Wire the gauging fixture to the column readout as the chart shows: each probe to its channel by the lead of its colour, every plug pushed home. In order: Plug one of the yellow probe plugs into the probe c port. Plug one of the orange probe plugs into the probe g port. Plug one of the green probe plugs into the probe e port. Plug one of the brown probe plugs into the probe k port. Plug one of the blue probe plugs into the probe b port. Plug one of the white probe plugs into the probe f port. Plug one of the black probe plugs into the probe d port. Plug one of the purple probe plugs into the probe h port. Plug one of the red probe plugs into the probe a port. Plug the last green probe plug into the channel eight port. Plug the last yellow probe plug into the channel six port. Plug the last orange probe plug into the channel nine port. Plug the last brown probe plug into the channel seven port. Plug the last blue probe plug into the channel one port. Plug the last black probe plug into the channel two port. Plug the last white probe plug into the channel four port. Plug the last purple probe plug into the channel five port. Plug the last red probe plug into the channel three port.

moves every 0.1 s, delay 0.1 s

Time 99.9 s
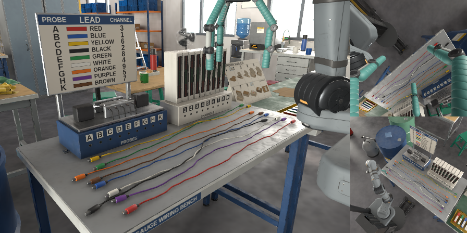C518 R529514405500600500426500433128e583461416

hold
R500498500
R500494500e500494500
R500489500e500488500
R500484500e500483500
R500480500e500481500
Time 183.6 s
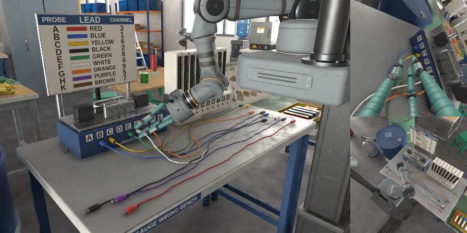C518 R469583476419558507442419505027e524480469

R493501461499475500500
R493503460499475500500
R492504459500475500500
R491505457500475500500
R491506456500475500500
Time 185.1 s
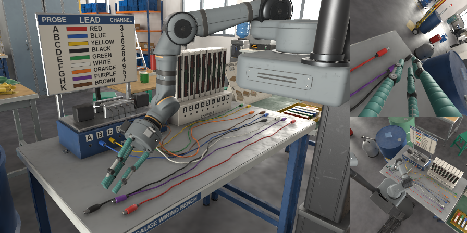C518 R454598416450558436464419454027e502495465

hold
hold
R496501495500502500500
R492504490501504500500
R490506488501506500500
R490506488500508500500
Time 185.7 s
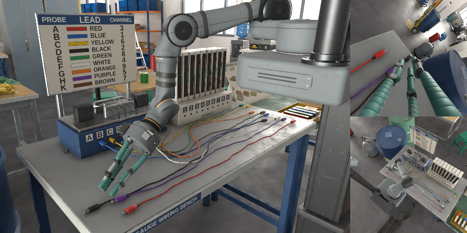C518 R452599414448559438462419455027e501497462

R492507490500509500500
R492508492501508500500
R493509493501505500500
R495510494500503500500
R497509497
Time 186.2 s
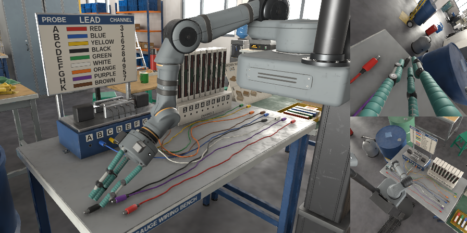C518 R447603409441559446456419460027e503501453

R499507500
R499504501
R499505501501500500473
hold
R500505502
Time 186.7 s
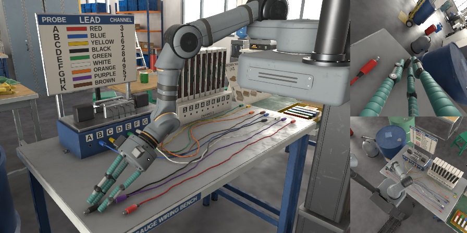C518 R447605408440559446457419460026e503504452

hold
hold
hold
R499502502
R499494502
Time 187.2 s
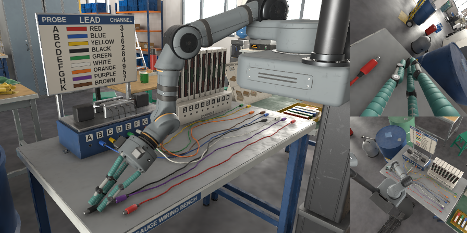C518 R447606408440559446457419460018e503504452

R499486501
R500478499
R501477499
R500485500
hold
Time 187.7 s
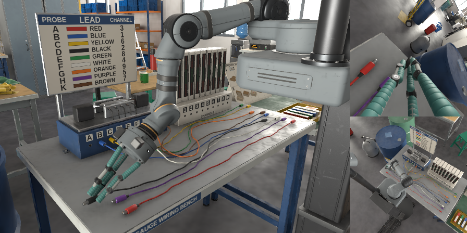C518 R447598408440559447456420460018e503495452

R499500500499500500500
hold
hold
hold
hold
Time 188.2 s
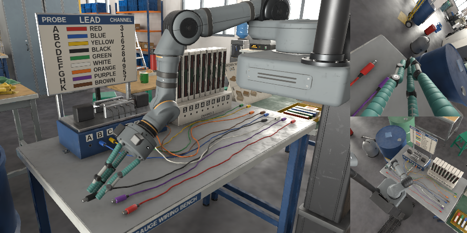C518 R446596408440559446456419460018e503494452

R495495508500502500500
R490490517500505500500
R489487527500511500500
R491487535500517500500
R494488539500520500500
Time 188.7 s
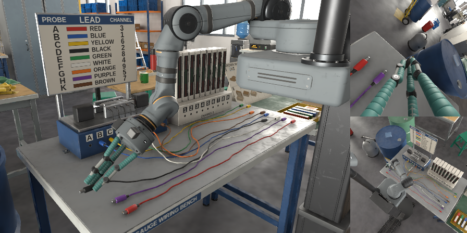C518 R443593415436559452453419464018e504491455

R498490541500522500500
R502493542500524500500
R505496542500524500500
R508498541501524500500
R509499540501524500500
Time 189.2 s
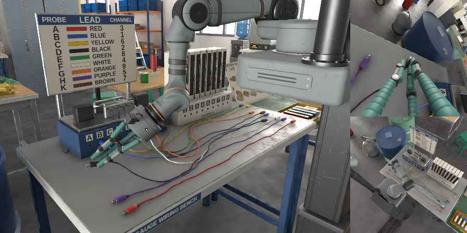C518 R443588437422559481442420487018e510485455

R511501539501524500500
R513502538500523500500
R514503538500524500500
R514505538501524500500
R514506536501524500500
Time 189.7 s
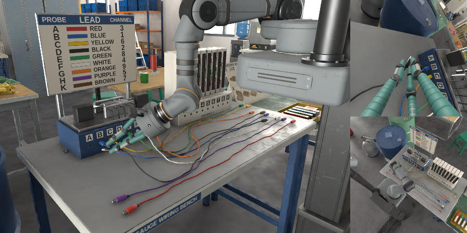C518 R449588459422560516442420513018e515485450

R513506536500524500500
R512507536500523499500
R511509536501523499500
R508509534501522500500
R504509531500519500500
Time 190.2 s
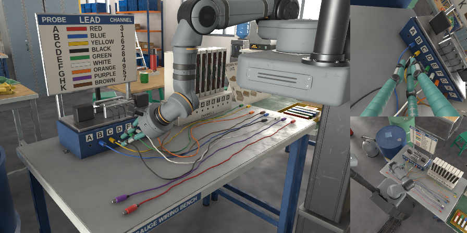C518 R456592479436560548452420536018e513488448

R497508529500513500500
R492507526500507500500
R490505520
R491502513
R495500506500500500500
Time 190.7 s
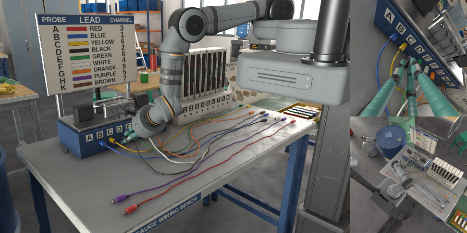C518 R454596494448560560461420546018e507493454

hold
hold
R500500500
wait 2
R497501502
R495501504
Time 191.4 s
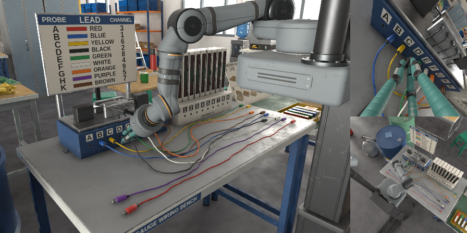C518 R453596495448560560461420546018e506493455

R495500505
R496500504
R496500504
R495500504
R494499506
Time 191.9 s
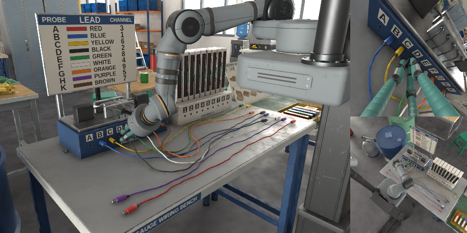C518 R451596498448560560461420546018e505494458

R493499507
R492500508
R491500510501500501500
hold
R495499506
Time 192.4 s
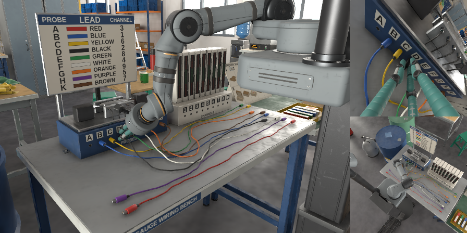C518 R449596500448561560460421546018e504494460

R498499502
R501499499
R502499498
hold
hold
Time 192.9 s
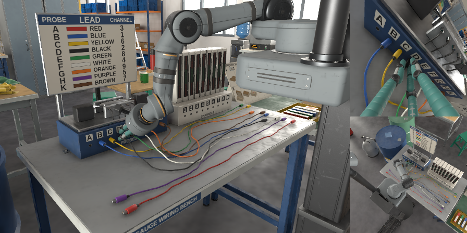C518 R449596500448560560461420545018e504494459

hold
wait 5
R501499500
R500499500500500500515
R500499501500500500509
R500500500
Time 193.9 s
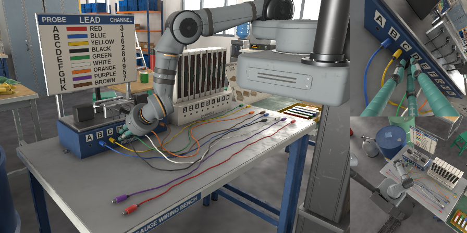C518 R449596500448560560461420545020e504494459

hold
R501499500
R505494494
R511487487500499500500
R516481478500493500500
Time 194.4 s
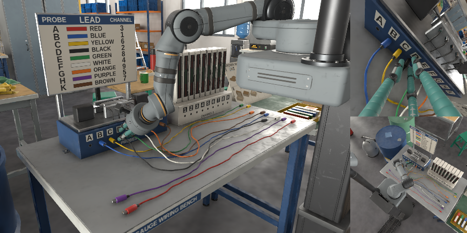C518 R450595499448560560461420546027e505493458

R519478472500487500500
R518481469501481501500
R516487469501478501500
R515492468500477500500
R513495467500476500500
